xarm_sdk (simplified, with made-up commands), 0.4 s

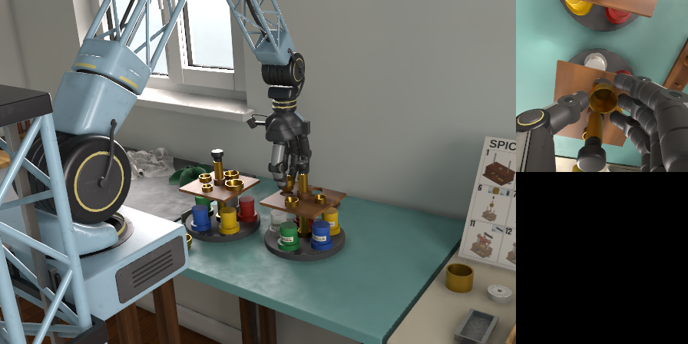R 701 50 173, 0 0 -100, 98 18 0, 36, tips 0 -29 175, 30 24 177, 0 31 178, -30 23 177. Camera -401 -733 713, 73 58 -36, 61 -79 -5
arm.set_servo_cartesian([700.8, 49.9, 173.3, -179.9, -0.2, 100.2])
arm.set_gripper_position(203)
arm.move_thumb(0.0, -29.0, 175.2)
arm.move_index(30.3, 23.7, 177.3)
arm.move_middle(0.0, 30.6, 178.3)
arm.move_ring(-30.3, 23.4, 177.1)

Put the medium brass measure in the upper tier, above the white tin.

arm.set_servo_cartesian([699.7, 51.2, 170.0, -180.0, -0.1, 100.5])
arm.set_gripper_position(122)
arm.move_thumb(0.0, -24.1, 173.8)
arm.move_index(30.3, 23.6, 177.4)
arm.move_middle(0.0, 22.5, 176.3)
arm.move_ring(-30.3, 24.1, 177.2)
